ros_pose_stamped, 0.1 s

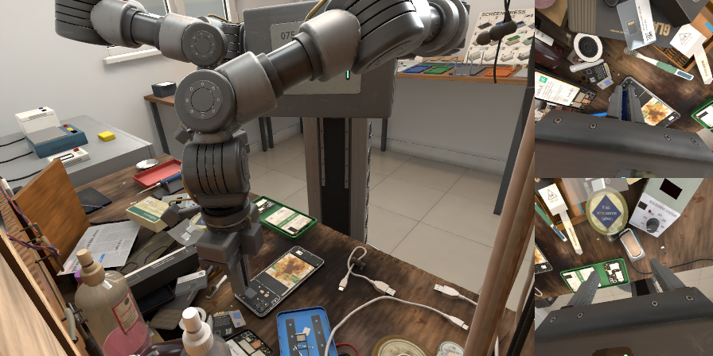R 370 -140 92, 0 0 -100, -41 -91 0, 88. L 600 -8 43, 1 0 -100, -100 -2 -1, 8. Base. Camera 912 215 425, -80 -39 -47, -38 92 -11
right_pose: {position: {x: 0.3698, y: -0.1398, z: 0.0923}, orientation: {x: -0.978, y: 0.208, z: 0.000, w: 0.001}}
right_gripper: {position: 0.0881}
left_pose: {position: {x: 0.6002, y: -0.0080, z: 0.0433}, orientation: {x: -0.714, y: 0.700, z: -0.003, w: 0.002}}
left_gripper: {position: 0.0083}
base: {forward: 0.0000, left: 0.0000, turn_left: 0.000}

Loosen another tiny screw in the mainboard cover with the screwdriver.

right_pose: {position: {x: 0.3705, y: -0.1398, z: 0.0919}, orientation: {x: -0.978, y: 0.208, z: 0.000, w: 0.001}}
left_pose: {position: {x: 0.6004, y: -0.0081, z: 0.0401}, orientation: {x: -0.879, y: 0.477, z: -0.002, w: 0.003}}
left_gripper: {position: 0.0002}
